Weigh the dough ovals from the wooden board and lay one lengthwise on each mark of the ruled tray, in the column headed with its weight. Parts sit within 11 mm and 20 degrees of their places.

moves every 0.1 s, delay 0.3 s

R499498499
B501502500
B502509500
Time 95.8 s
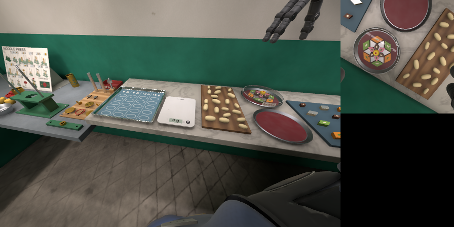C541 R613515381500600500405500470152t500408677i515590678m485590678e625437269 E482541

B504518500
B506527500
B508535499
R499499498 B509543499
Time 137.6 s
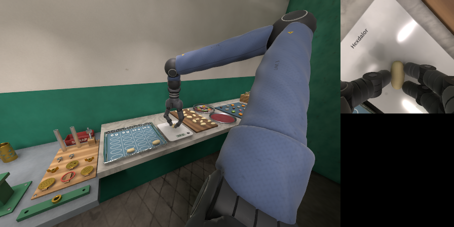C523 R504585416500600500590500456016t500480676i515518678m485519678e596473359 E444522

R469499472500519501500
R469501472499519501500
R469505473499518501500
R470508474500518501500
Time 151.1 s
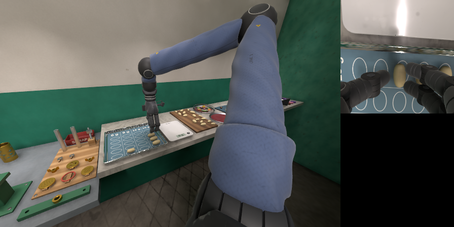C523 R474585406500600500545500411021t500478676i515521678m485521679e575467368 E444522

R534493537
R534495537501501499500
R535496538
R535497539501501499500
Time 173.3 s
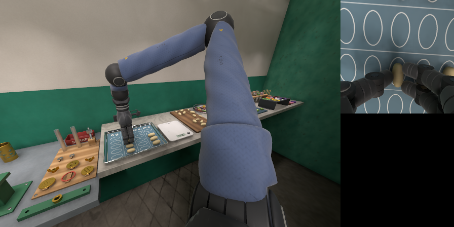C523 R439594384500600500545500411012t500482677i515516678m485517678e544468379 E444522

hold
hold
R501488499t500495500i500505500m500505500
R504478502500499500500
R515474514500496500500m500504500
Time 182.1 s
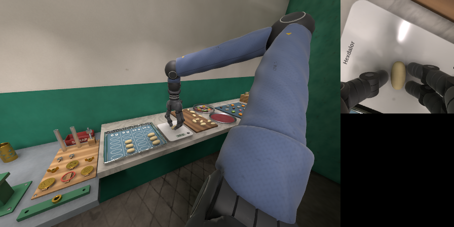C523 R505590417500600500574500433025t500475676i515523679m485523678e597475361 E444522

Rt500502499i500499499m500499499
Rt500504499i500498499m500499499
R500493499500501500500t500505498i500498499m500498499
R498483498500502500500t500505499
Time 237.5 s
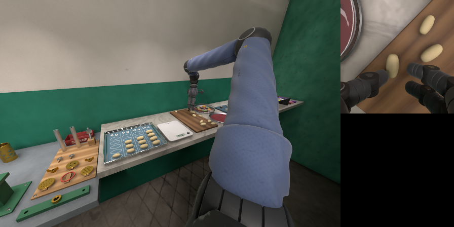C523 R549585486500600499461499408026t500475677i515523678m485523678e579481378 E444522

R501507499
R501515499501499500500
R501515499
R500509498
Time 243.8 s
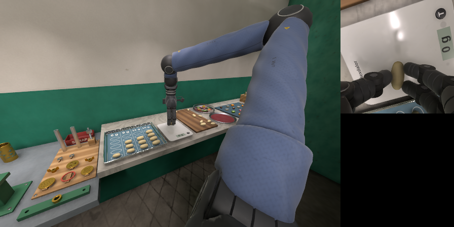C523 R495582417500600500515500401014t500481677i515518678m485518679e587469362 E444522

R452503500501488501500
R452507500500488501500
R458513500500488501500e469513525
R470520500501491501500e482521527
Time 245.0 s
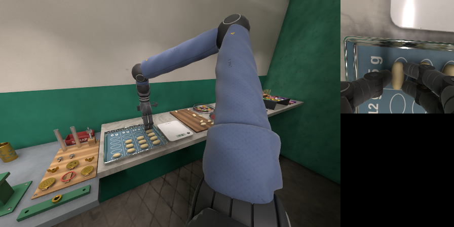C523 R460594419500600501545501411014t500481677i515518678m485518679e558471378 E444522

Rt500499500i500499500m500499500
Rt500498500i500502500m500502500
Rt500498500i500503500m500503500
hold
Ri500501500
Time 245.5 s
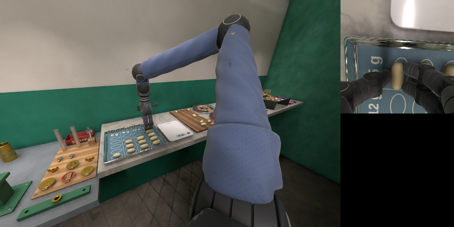C523 R460594419500600501545501411016t500480677i515518678m485518679e558471378 E444522

hold
Rm500499500
Ri500499500
Rt500501500
hold
R501493499500501500500t500499500i500501500m500501500
R501483499500502500500
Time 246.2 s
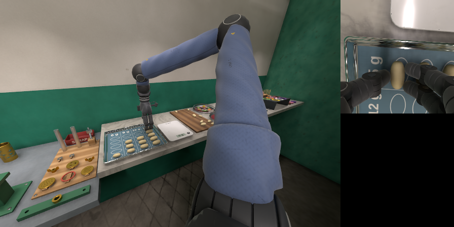C523 R460594419500600501545501411019t500479677i515520678m485520679e558471378 E444522

R505477505500506500500
R511478514500512500500
R517483523500517500500
R520488527500518500500
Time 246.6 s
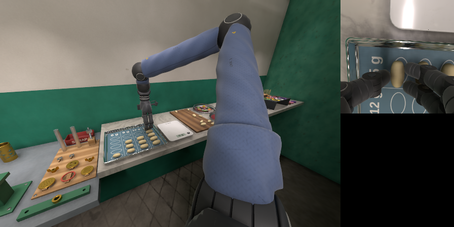C523 R461588420500600501542501409020t500478677i515520678m485520679e559469376 E444522

R521491527500518500500
R521492527500518499500
R522493528500518499500
R521494528500518500500
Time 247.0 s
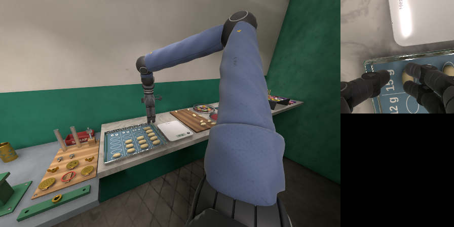C523 R469583431499600500517500401020t500478677i515521678m485521679e564470376 E444522

R521496528501518500500
R521496528501518499500
R521497527500518499500e497502503
R521497527500518500500e493496499
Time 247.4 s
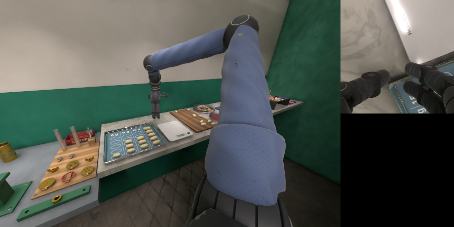C523 R477581442499600499493499400020t500478677i515521678m485521679e566473377 E444522

R521497528501518500500e494499501
R521497528501518499500
R522499528501518499500
R522499528501518500500
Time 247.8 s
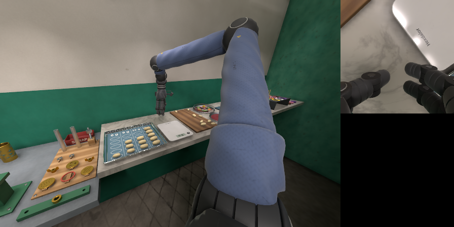C523 R487580456499600499463499407020t500478677i515521678m485521679e565472377 E444522

R521499528501518500500e493507508
R521499528501518500500e486500505
R521499527501518499500
R521500528501518499500
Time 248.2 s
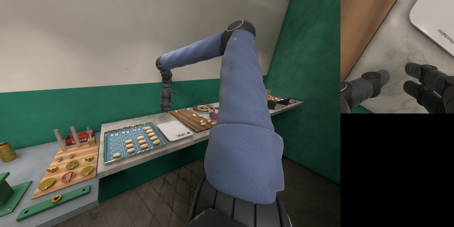C523 R495581467499600499442499418020t500478677i515521678m485521679e564475380 E444522

R521502528500518500500
R521503528500518500500
R520504525501516500500
R517506521501515499500
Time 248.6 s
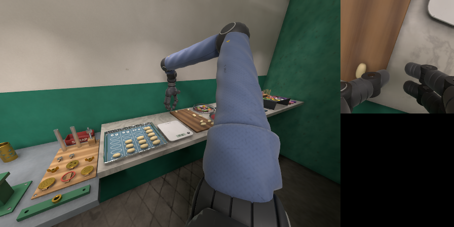C523 R506582481499600499420499440020t500478677i515521678m485521679e560477383 E444522

R512506514501511499500
hold
R501498499501501500500
hold
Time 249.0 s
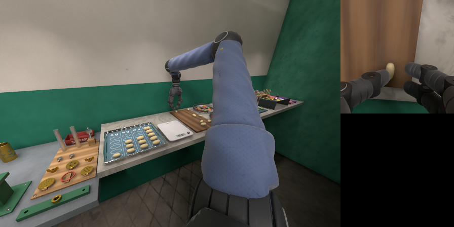C523 R512584490500600499410499457020t500478677i515521678m485521679e557483387 E444522

hold
R500500500
R500502500
R500503499
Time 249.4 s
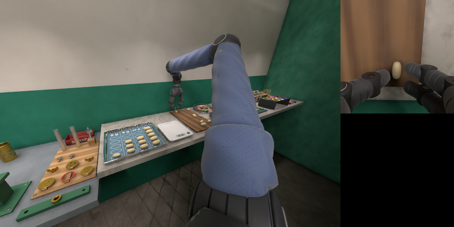C523 R513585491500600500409500459020t500478677i515521678m485521679e558483387 E444522

R500504499
R500504499
R501504499
R501504498
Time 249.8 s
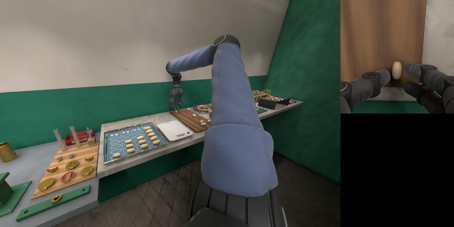C523 R513586491500600500409500459020t500478677i515521678m485521679e558484388 E444522

R500504498
R500504498
R500504499
R500504499
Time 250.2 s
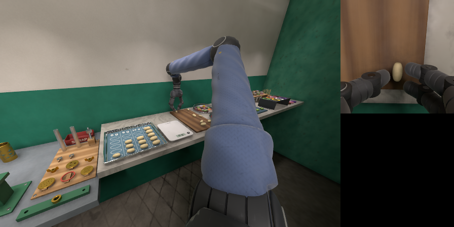C523 R513589491500600500409500459020t500478677i515521678m485521679e559485389 E444522

R500503499
R500503498
R500504498
R501503499
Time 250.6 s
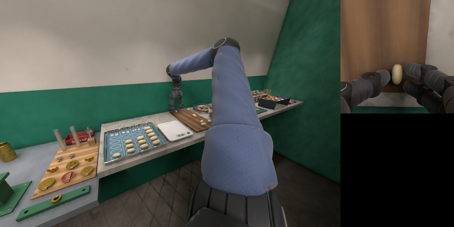C523 R513591491500600500409500459020t500478677i515521678m485521679e559486389 E444522

R501498499
hold
hold
hold
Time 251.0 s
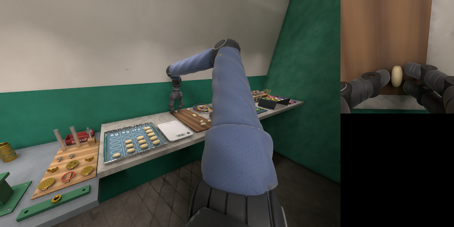C523 R513593491500600500409500459020t500478677i515521678m485521679e560487390 E444522

Rm500500499
hold
Rt500506500i500494500m500494500
Rm500496500
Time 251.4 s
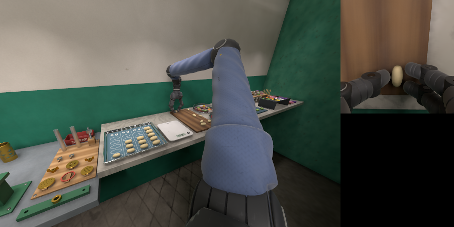C523 R513592491500600500409500459020t500478677i515521678m485521679e560487389 E444522

Rt500506500i500494500m500496500
Rt500506500i500494500m500495500
Rt500501500i500499500m500495500
Rt500503499i500497499m500499500
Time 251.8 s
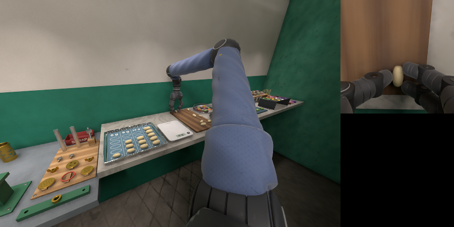C523 R513592491500600500409500459011t500483677i515516679m485517678e560487389 E444522

Rt500505498i500496498m500498499
hold
R500496498t500506498i500495498m500497498
R500486497501499500500
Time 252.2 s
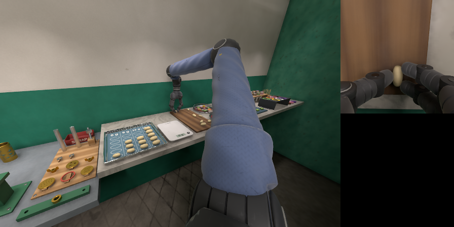C523 R513592491500600500409500459009t500483677i515515679m485516679e560487389 E444522

R499478490501497500500
R497475472500491500500e505478483
R497479456500487500500e514472475
R496483448500485500500
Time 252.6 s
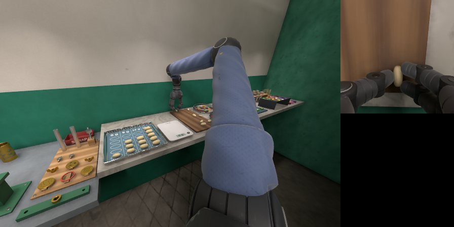C523 R513588490500600501410500457008t500484677i515514678m485516678e561484387 E444522

R496489447500484500500
R495493447499484500500
R495495446499484500500
R495496445499484500500
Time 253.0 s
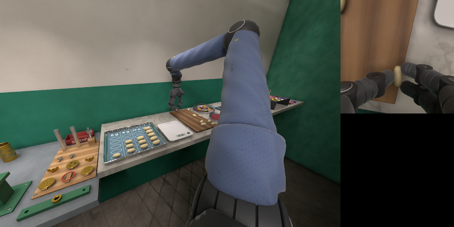C523 R510581467500600502423501436008t500484677i515514678m485516678e571473375 E444522

R495497444499484500500
R495499444499484500500
R495501445499484500500e524505488
R495503446498484500500e523507490
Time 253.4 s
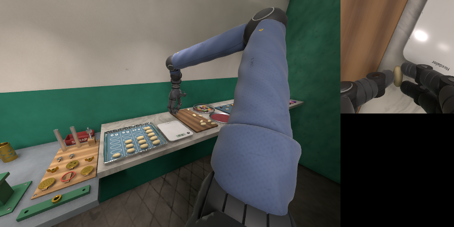C523 R508580447500600502438501422008t500484677i515514678m485516678e583469365 E444522

R495508449498485500500
R495514458499487500500
R496519470499490500500
R498519484499494500500
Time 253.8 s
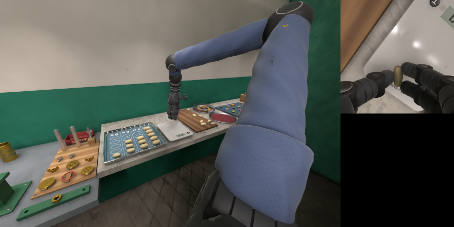C523 R506583422500600501460501409008t500484677i515514678m485516678e593470358 E444522

R500514495
R500506498
R500500498
hold
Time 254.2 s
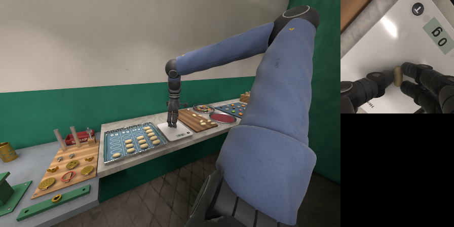C523 R505590417500600501466501406008t500484677i515514678m485516678e596473359 E444522

hold
Rt500503499i500497500m500498500
Rt500501500i500499500m500499500
Rt500499500i500501500m500501500
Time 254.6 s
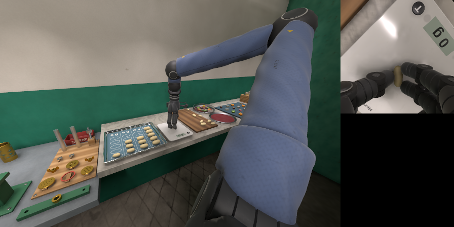C523 R505590417500600501466501406008t500484677i515514678m485516678e596473359 E444522

Rt500497500i500502500m500502500
Rt500496500i500504500m500504500
Rt500496500i500504500m500505500
Rt500496500m500502500
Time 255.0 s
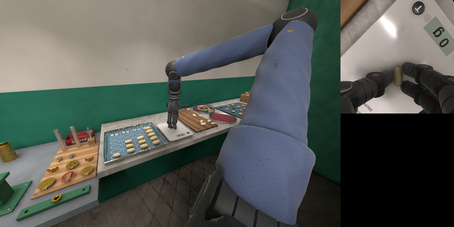C523 R505590417500600501466500406011t500483677i515516679m485517678e596473359 E444522

Rt500498499i500502499
hold
hold
hold
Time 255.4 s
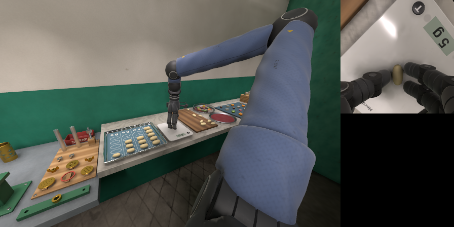C523 R505590417500600501466500406019t500478677i515519679m485520678e596473359 E444522

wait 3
R500500499t500505500i500495500m500495500
R500501499499500499500
Ri500495500m500495500
Rt500505500i500495500m500495500
Rt500501500i500499500m500499500
Rt500503499i500498499m500497499
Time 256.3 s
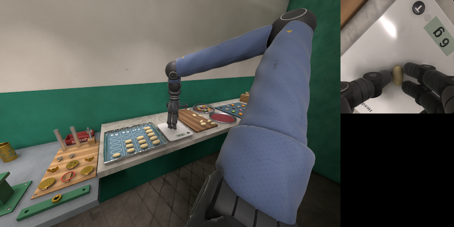C523 R505591417500600500466500406012t500482677i515516678m485516678e595473360 E444522

Rt500503498
R500497499t500505498i500496498m500496498
R499488498500499500500i500496499m500496499
R494479494500497500500
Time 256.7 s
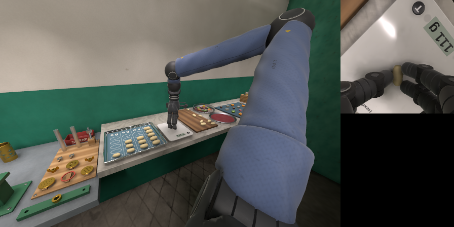C523 R505591417500600500466500406010t500483677i515515678m485515679e595473360 E444522

R479477484501493500500
R464481475500489500500
R456488470500487500500
R454492468500486500500e473488507
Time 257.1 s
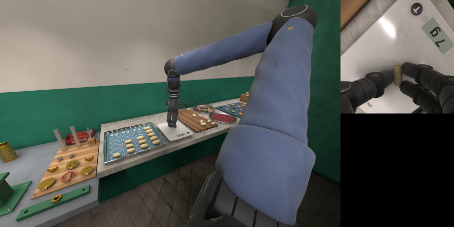C523 R501584414500600500471500404008t500484676i515514678m485514678e593470358 E444522

R454495467499486501500e473491510
R454497467499486501500e476505521
R454498468499486501500e474507522
R454500468499486501500
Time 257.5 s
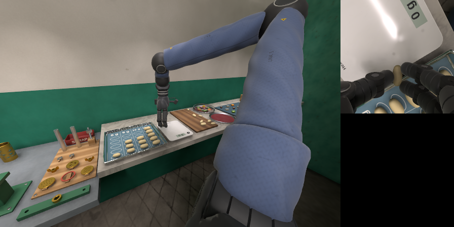C523 R484581403501600501489501401008t500484676i515514678m485514678e580463360 E444522

R453500467500486501500e466500516
R453501466500486501500e466506521
R454503468499487501500
R454505468499487501500e460503515
